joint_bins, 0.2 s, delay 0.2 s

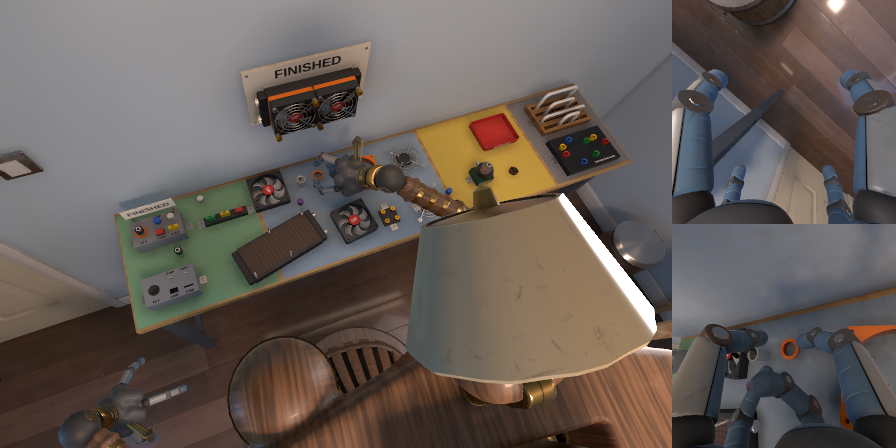R joints 50 44 -91 110 -145 55 14, 724 20 900, 55 53 -65, -47 -45 -76, 0, tips 0 -45 179, 38 0 179, 0 -26 113, -38 0 179. L joints -29 -44 79 105 57 -93 -40, 168 680 733, 18 -17 -97, -98 -6 -17, 195, tips 0 110 179, 110 0 179, 0 -110 179, -110 0 179. Torso joints 360. Base. Camera 75 211 2048, 37 -15 -92, -23 -97 7

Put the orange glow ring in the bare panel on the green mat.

127 127 128 126 127 127 128 0 128 128 128 128 128 128 128 128 128 128 128 128 128 128 128 128 128 128 128 255 128 128 128 128 128 128 128 128 128 128 128 128 128 128 128 128
